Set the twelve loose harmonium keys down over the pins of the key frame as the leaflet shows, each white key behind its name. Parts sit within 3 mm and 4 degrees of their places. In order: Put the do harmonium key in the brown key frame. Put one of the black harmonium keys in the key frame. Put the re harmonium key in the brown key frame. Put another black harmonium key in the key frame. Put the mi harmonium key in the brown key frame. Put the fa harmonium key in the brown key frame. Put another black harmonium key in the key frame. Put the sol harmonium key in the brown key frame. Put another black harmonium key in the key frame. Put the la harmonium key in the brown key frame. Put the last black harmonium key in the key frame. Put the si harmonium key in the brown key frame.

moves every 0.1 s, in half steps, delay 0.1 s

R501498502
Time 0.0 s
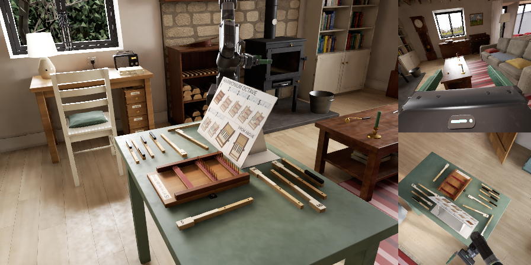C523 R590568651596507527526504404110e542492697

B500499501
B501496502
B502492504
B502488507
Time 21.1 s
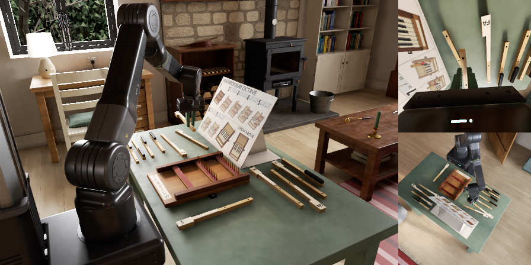C523 R491622553492598517410500456011e459508478

R523492436500444500500
R523494436500446500500
R524494434501446498500
R522496433501444498500
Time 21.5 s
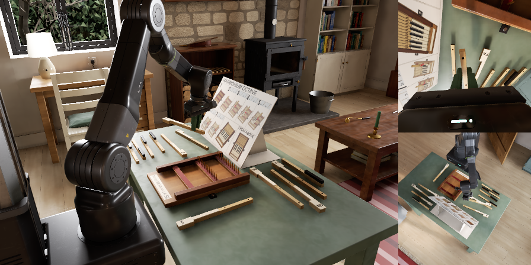C523 R496621539486598513436501423011e464504472

R521498435498444499500
R522498438498444499500
R522500438500444500500
R522500438499446502500
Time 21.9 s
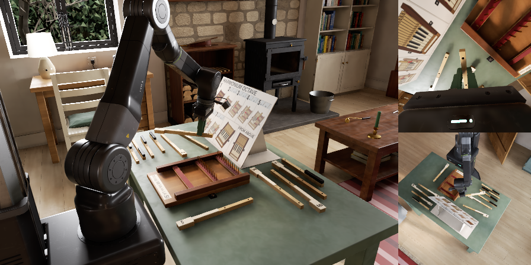C523 R501621525482598505475500403011e468502468

R522502440499446502500
R523506442499444502500
R522508444500446500500
R517512453500452500500
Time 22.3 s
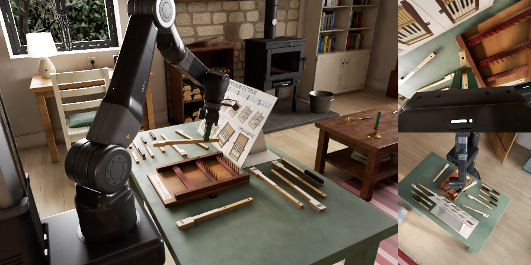C523 R507623513480598497517500401011e471502465

R513516464500460500500
R506516477498470499500
R502514488500480500500
R500508494500490500500
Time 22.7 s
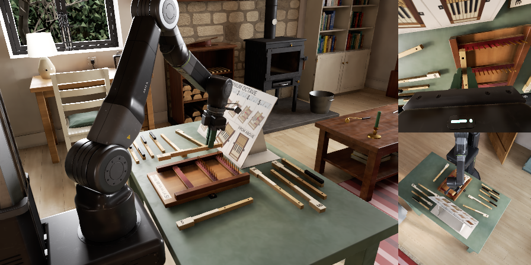C523 R509627508481598492540500408011e473503466

hold
hold
R499504497
R499510497500498500500
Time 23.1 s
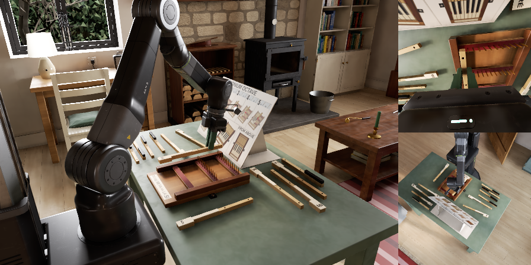C523 R509627507481598491541500409011e473504467

R499512497
R499512497
R499512497
R499514497
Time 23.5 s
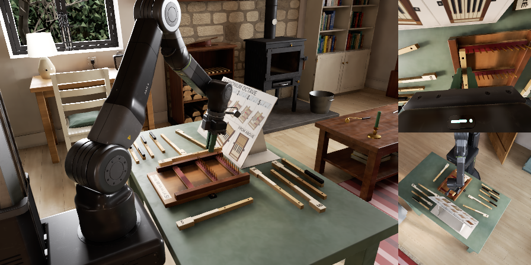C523 R509631507481598491542500409011e474505468

R499514496
R501514496
R501514496
R499516497
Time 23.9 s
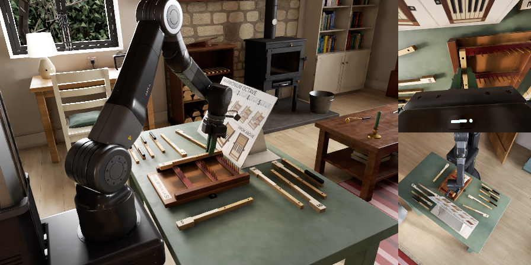C523 R509634507481598491542500409011e475507470

R499512497
R499506497
R499502496
hold
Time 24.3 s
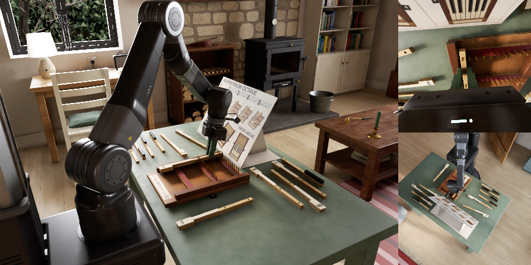C523 R509636507482598491542500409011e476508471

hold
R499498497500500500510
R499498497500500500506
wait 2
R501496498
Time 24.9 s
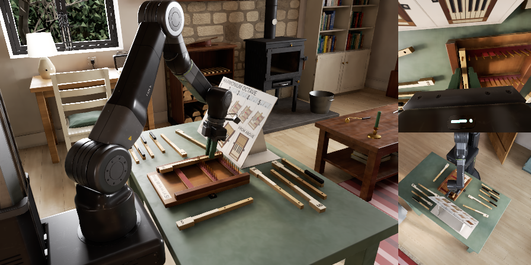C523 R509636507481598491542500409017e476508471

R497482501500502500500
R493466508500506500500
R476456519501518496500
R460454534503530492513
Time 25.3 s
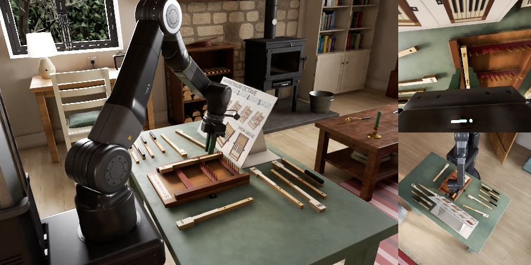C523 R507630510482598493536499407017e472505469

R442460549502544488500
R429470562500554487500
R421480565498558487500
R421488567498560487500
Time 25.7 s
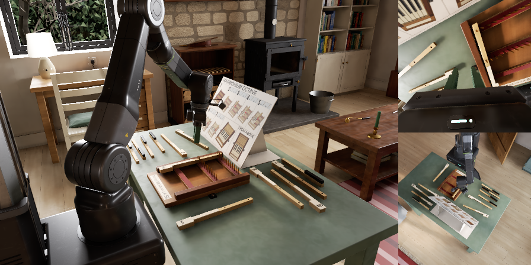C523 R492623523490600498498498400030e460500468

R421496565498562487500
R421500565498562489500
R422504563495560490500
R423506561493560489500
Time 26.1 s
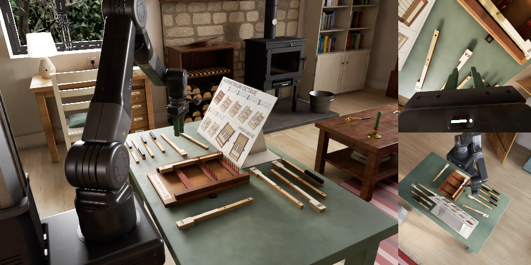C523 R474623538500600497453497412030e448503475

R425512560493560489500
R429516555493558489500
R436520547491554488500
R446522538493548491500
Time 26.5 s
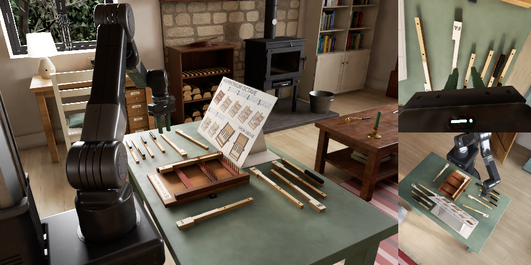C523 R458627550507599489420499441030e438512485

R463524527494538494500
R480524514495528496500
R490514505498514499500
hold
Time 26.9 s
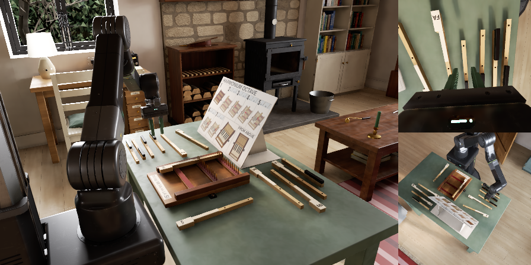C523 R452632554507598484409500459030e435518491

R501498498
hold
hold
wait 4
R501520496
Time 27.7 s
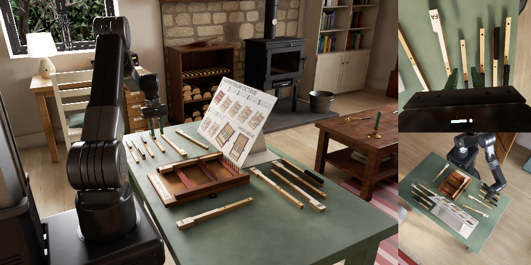C523 R453632554507598484409500459030e435518491

R501538496
R499542496
R500536494
R501528496
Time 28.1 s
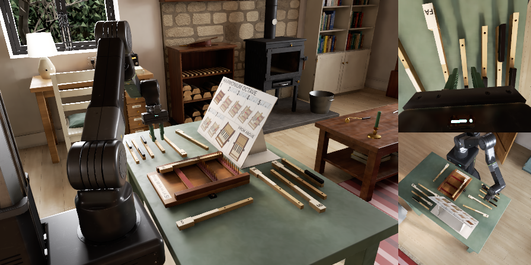C523 R453641554507598484409500459030e435522494

R501518496
R501508498
hold
hold
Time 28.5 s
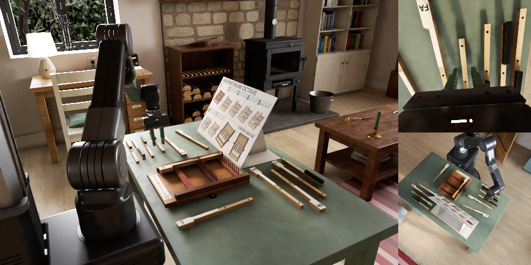C523 R453644553507598484409500459030e435523495

R499498497500500500470
hold
hold
hold
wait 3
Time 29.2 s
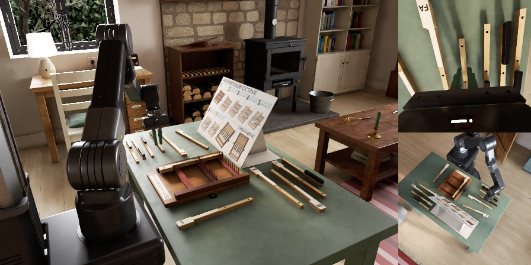C523 R453644553507598484409500459011e435523495

hold
R503486499
R506472496
R514458486502492501500
R525450473500480500500
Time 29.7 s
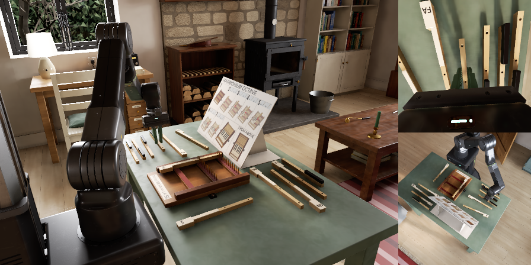C523 R454640553507599484409500458011e436520493

R539446457500468500500
R554450445500456500500
R564458436500448500500
R567464433499446497500
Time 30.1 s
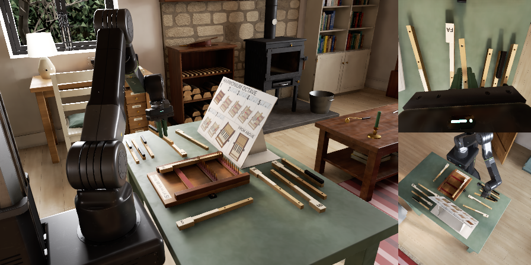C523 R464629543510599487424500435011e441508482

R567470431499444497500
R568476429500444500500
R568480429500444500500
R567484431500444500500
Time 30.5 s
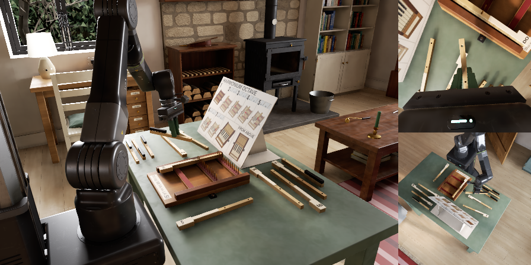C523 R479623528515599493459500409011e447499469

R567488433500442500500
R567492433501442498500
R564498434501444498500
R559502436499446497500
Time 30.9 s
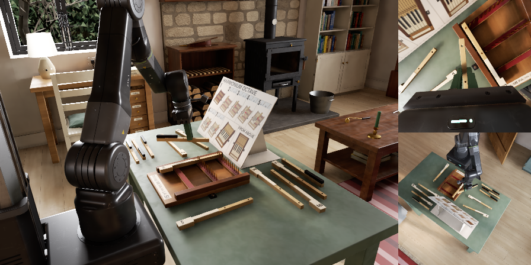C523 R494621513516599500502500400011e454494459

R551510446499450497500
R539518457501458498500
R525522473501470498500
R512522485500480500500
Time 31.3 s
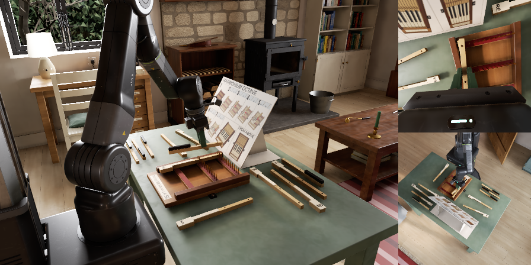C523 R505624503516598506536500407011e459493456

R505514493500490500500
hold
hold
R499504497
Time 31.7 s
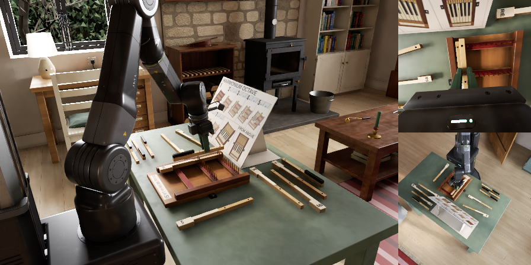C523 R506627502516598507542500409011e461494457

R501512498
R501514498
R501512498
R499512497
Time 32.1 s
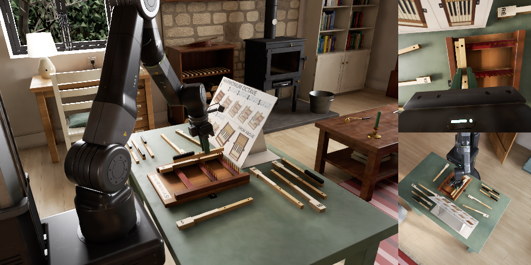C523 R506629502516598507542500409011e462496459

R499514497
R501516496
R501514496
R501514498
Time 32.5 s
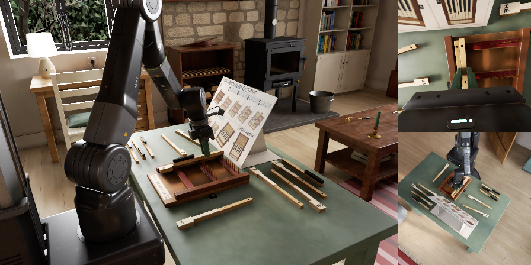C523 R506633502516598508542500409011e463497462

R501514498500502500500
R501508498
hold
hold
